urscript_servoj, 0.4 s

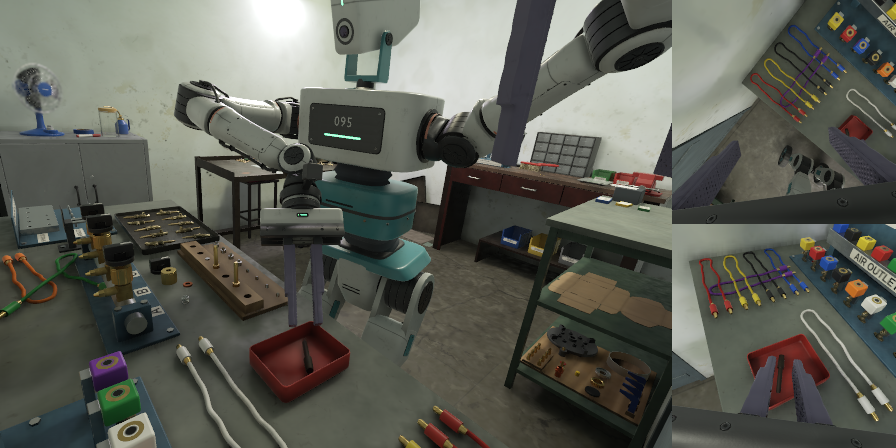R joints 96 1 -106 97 -127 49 -110, 478 191 907, 47 50 -73, 71 -70 -3, 24. L joints 145 49 -131 60 117 -110 40, 464 464 1175, 0 0 -100, 59 -81 0, 128. Torso joints 327. Base. Camera 811 461 1195, -78 -54 -32, -59 81 8
servoj([1.6691, 0.0213, -1.8434, 1.6893, -2.2216, 0.8635, -1.9200]) # right
rq_move(206) # right
servoj([2.5341, 0.8493, -2.2872, 1.0553, 2.0402, -1.9216, 0.6964]) # left
rq_move(0) # left
set_torso([0.327])
set_base([0.000, 0.000, 0.0000])

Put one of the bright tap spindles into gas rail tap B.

servoj([1.7931, 0.1238, -1.6955, 1.6705, -1.6870, 1.1161, -1.9180]) # right
